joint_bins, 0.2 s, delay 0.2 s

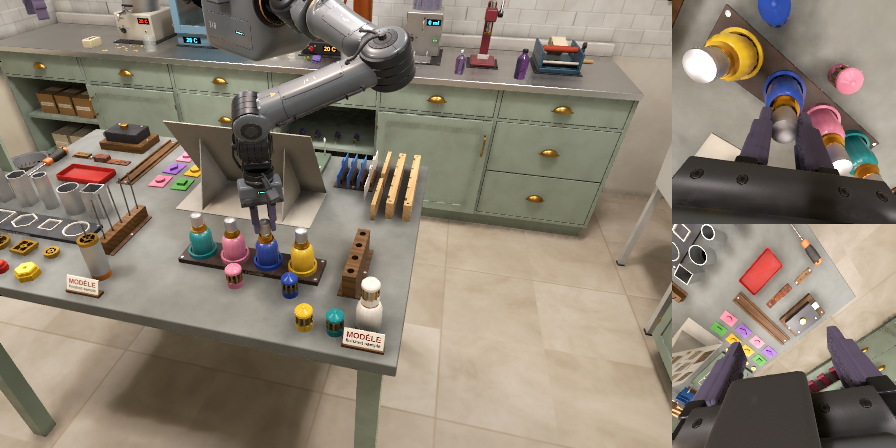R joints -12 137 12 102 -73 43 119, 425 -459 493, 0 0 -100, 0 -100 0, 94. L joints 40 82 -66 122 -71 -19 8, 301 402 127, 0 0 -100, 88 -47 0, 28. Torso joints 755. Base. Camera 768 1131 751, -56 -58 -59, -72 69 0

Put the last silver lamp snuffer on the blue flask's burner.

128 128 128 128 128 128 128 255 128 128 128 127 129 128 128 114 128 128 128 128
